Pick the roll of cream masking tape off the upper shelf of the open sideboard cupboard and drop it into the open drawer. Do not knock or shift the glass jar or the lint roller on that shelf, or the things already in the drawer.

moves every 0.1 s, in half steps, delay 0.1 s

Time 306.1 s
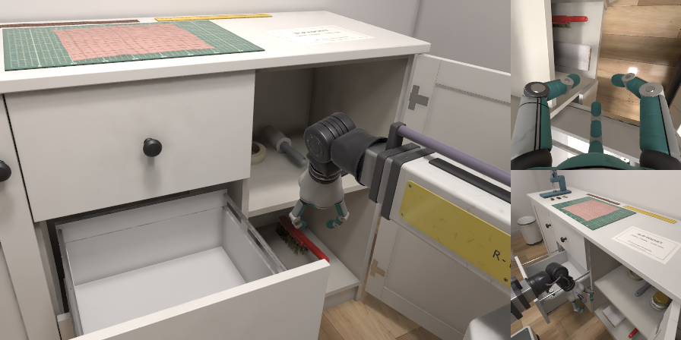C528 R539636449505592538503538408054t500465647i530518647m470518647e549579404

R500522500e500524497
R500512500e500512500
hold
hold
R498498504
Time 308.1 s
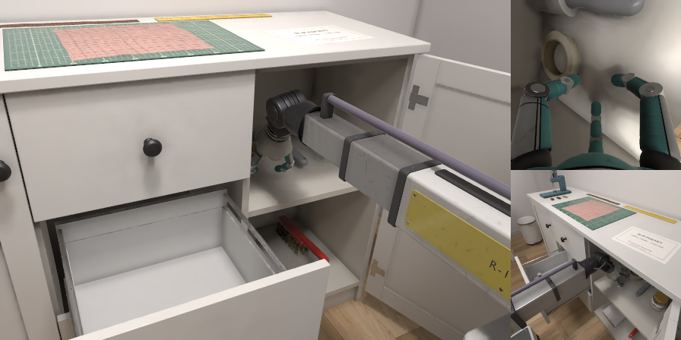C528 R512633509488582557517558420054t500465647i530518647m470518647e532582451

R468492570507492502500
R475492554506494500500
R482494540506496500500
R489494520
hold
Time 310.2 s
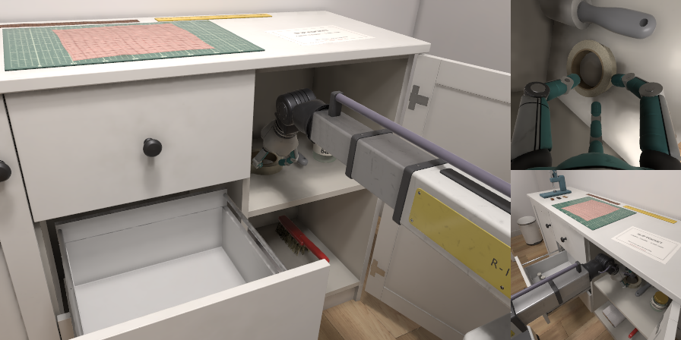C528 R516632512484580557521560422054t500465647i530518647m470518647e536583455

R498510501492500497500
R498510501490500498500
R498510501490500498500
R500510500490500498500
R500510503490500498500
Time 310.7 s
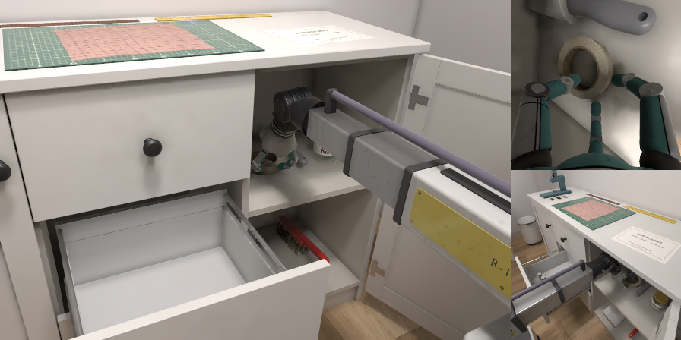C528 R515635512486585550522552418054t500465647i530518647m470518647e535583459

R500510503489500496500
R498510501489500496500
R500510500489500496500
R500510500487500498500
R500510503486500496500
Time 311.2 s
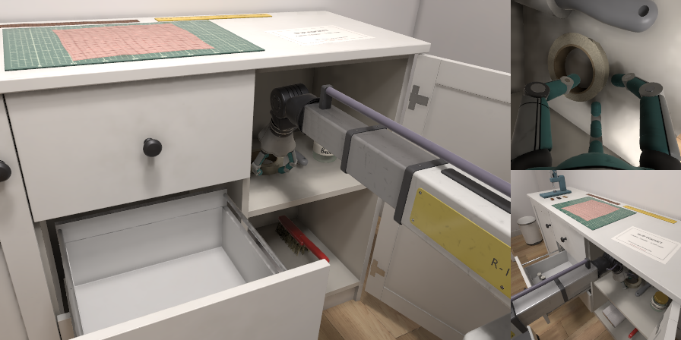C528 R516638512488590542524544413054t500465647i530518647m470518647e533583463

R500510503488500495500
R500510503486500496500
R498512501486500496500
R500500500500500500500
hold
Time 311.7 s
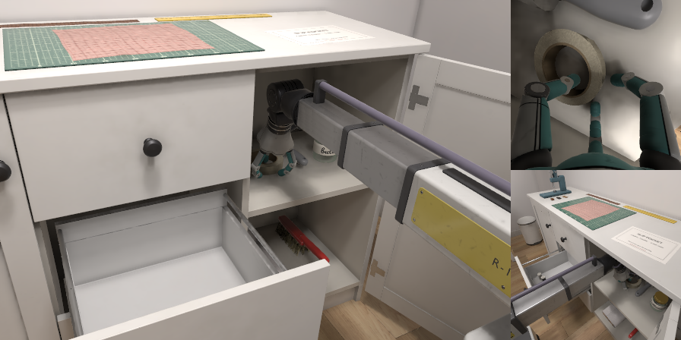C528 R516640512491594533525534409053t500465647i530516646m470516646e531583470

hold
Rm499501500
Ri501501500m499501500
hold
Rt500501500i500501500m500501500
Rt500504500i497498500m503498500
Rt500505500i496498500m504498500
R498500501t500505500
Rt500505500i496498500m504498500
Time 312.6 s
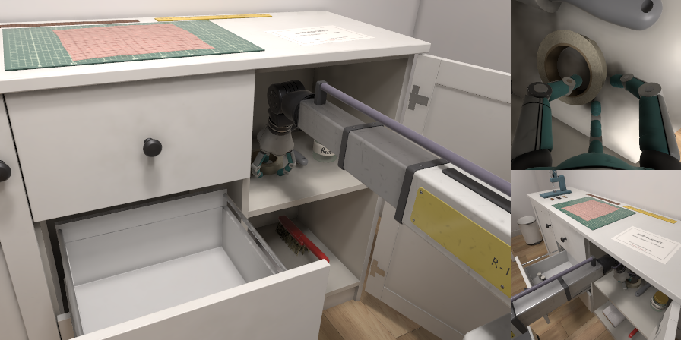C528 R516640513491594534525535410047t500469647i527516646m473516646e531583469

R498502501499500498500t500505500i496498500m504498500
Rt500505500i496498500m504497500
Rt500505500i496497500m504497500
R500500500498500501500t500505500i496497500m504497500
Rt500505500i496497500m504498500
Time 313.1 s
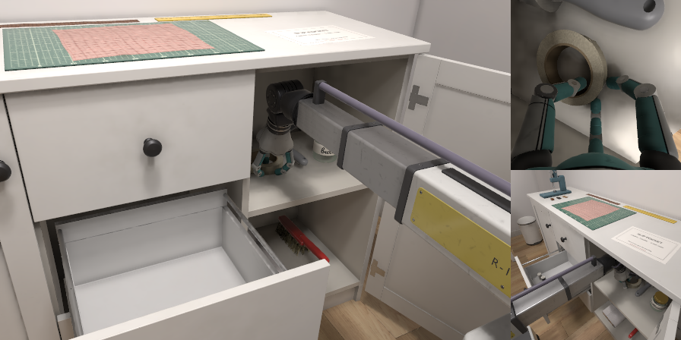C528 R515640513491594533525534409034t500476647i522513646m478513646e531583470

R501500502t500505500i496498500m504498500
R500500503499500498500t500505500i496498500m504498500
Rt500505500i496498500m504498500
Rt500502499i499499499m501499499
R500500500t500511494i486491493m513492493
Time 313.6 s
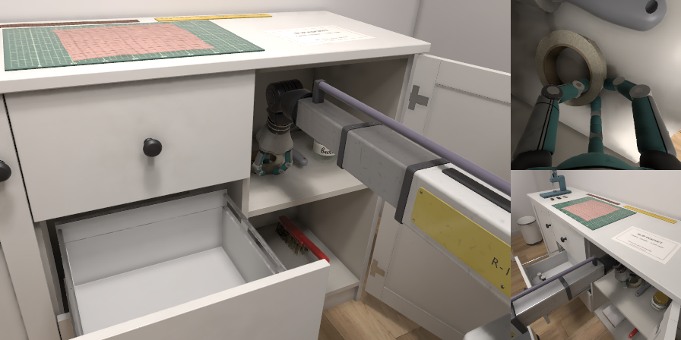C528 R515641513492594532525534409024t500482647i518511647m482510647e531583471

Rt500521488i475485483m524486484
Rt500526485i471482479m529482479
Rt500520489i486487490m519485487
Rt500522487i493486493m515482487
Rt500526484i492483491m518480484
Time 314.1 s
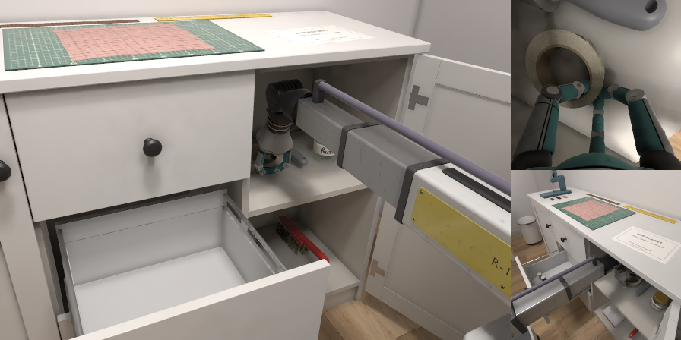C528 R515641513492594532525533409012t500483646i504509641m491511643e531583471

R500498497504500502500t500527483i492482490m518479483
R500494494510500502500m518478483
R503486482518500503500t500522487i497483494m513480487
R506480468524502503500t500518491i502485498m508482491
R510474441528502499500t500519490i503485498m508481491
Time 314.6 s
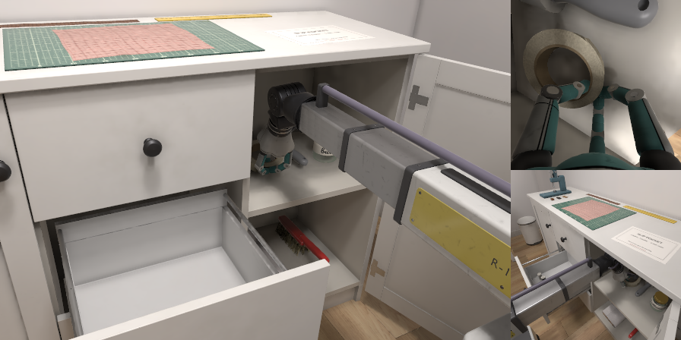C528 R516638510490590543524544413011t500483646i504509641m491510643e533583461

R513472414530504495500t500524486i500484496m510480489
R520472398526506490500t500528483i497483493m513479487
R520478395519506489500t500530480i493482491m515478484
R520482395515508487500t499528482i494482491m515477484
R523482395514510485500t499527484i494481491
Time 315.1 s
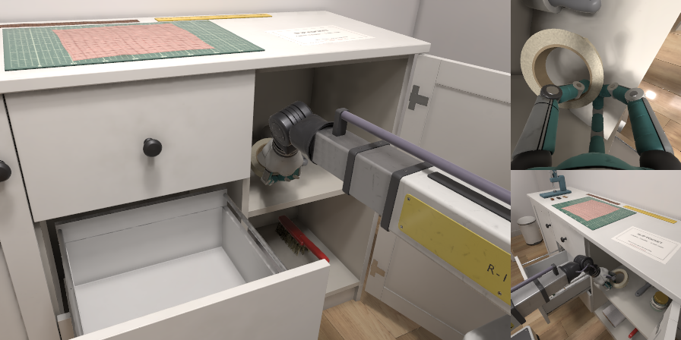C528 R521631484500579562524560424011t500483646i506508642m491510644e534583425

R524480397514510483500i495481492
R524480397513510481500
R518480396511510482500t499527483i496481492m514476484
R510478396511510482500
R496476398513508481500t499527483i498481492m513476484
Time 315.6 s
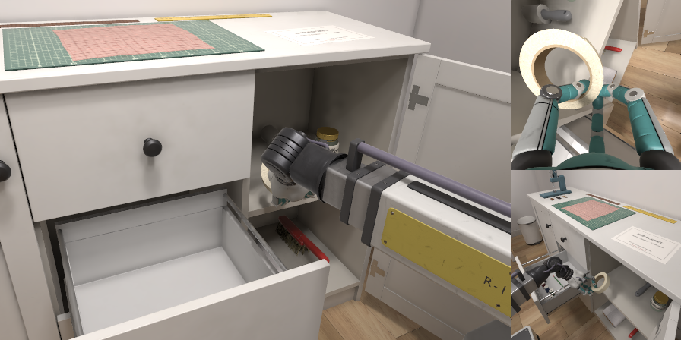C528 R527625455519569570528565429011t500482646i506508642m491509644e532583395

R481474399511508482500
R464478404510506484500i499481494m512475485
R447482411507502486500
R430492420501500489500t499528483i500481494
R420504429493498492500
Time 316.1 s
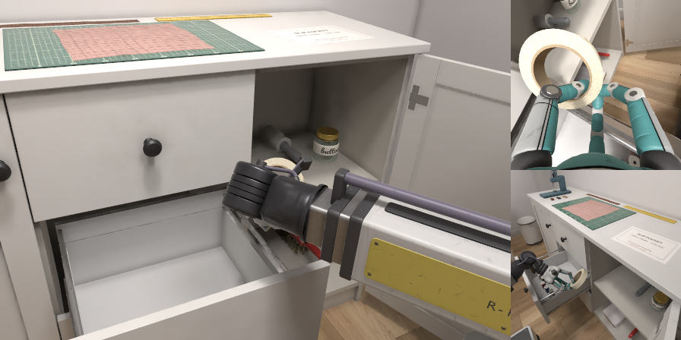C528 R516619430530560574534566433011t500482646i506507643m491509644e519583372

R415520445485494498500
R414536459476492503500
R420546475470490508500
R433548487467490510500
R445546498466490513500t499528482i501481494m511476485
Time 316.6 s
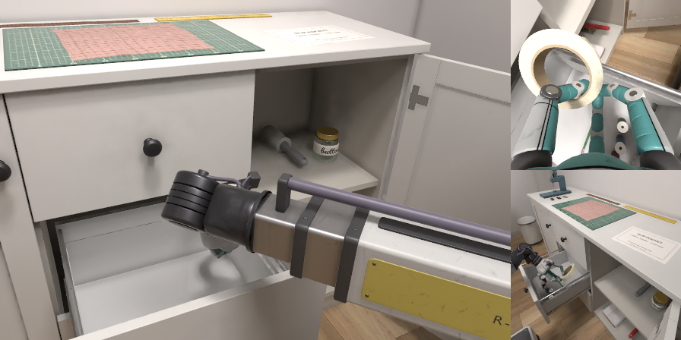C528 R496628420524573563538553424011t500482646i506507643m491509644e504583370

R452544502466490513500
R458540507466490513500
R462534512466488516500
R466530513466488516500
R468524515468490515500
